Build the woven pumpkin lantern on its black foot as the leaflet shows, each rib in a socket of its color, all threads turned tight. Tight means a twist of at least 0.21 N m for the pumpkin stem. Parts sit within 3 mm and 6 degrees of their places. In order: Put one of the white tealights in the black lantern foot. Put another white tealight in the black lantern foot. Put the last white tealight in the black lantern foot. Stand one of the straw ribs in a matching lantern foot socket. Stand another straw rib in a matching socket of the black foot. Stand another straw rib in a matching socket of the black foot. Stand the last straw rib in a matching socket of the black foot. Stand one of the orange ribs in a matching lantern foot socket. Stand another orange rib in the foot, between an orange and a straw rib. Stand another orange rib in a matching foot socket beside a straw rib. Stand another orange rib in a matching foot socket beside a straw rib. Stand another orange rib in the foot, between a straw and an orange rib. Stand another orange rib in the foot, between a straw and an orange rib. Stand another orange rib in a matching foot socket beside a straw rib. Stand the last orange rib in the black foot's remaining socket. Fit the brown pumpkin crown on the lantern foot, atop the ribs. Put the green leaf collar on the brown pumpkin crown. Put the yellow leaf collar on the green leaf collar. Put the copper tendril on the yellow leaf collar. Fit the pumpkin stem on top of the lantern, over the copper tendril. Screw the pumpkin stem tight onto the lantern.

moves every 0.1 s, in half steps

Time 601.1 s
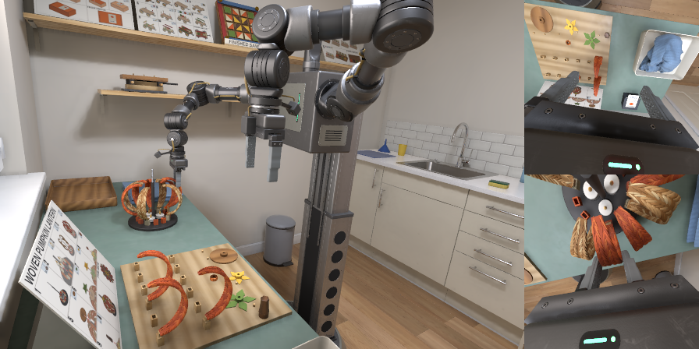C514 R409608580499600499453501588036e422502629 L502541406500600500541500409110e560460395

R501522498
R500526500
R500528500
R500520500
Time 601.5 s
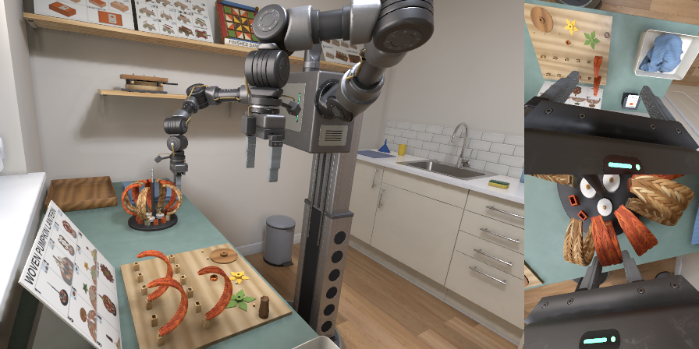C514 R409613580499600499453501588036e422506628 L502541406500600500541500409110e560460395

hold
hold
R498502499500500500510
R498502499500500500505
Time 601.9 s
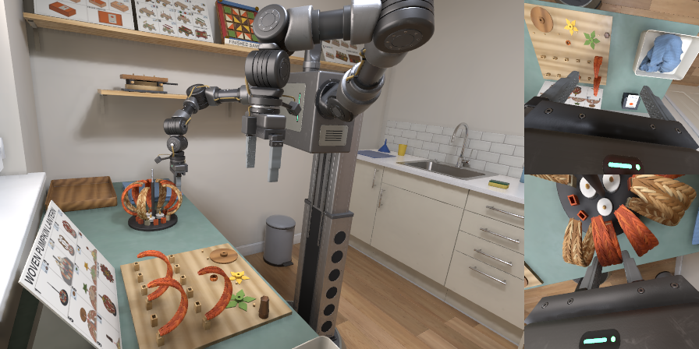C514 R409613580500600499453501588036e422506627 L502541406500600500541500409110e560460395

hold
hold
R500488500
R502466501
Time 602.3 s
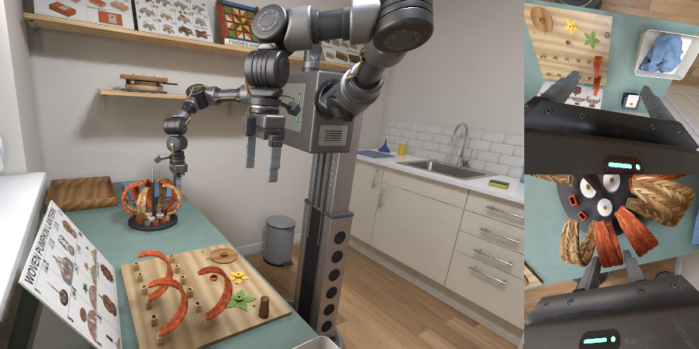C514 R409612580499600499453501588041e422506627 L502541406500600500541500409110e560460395

R501440498
R499420494
R492422468500506500512
R484446424500516500500e482468435
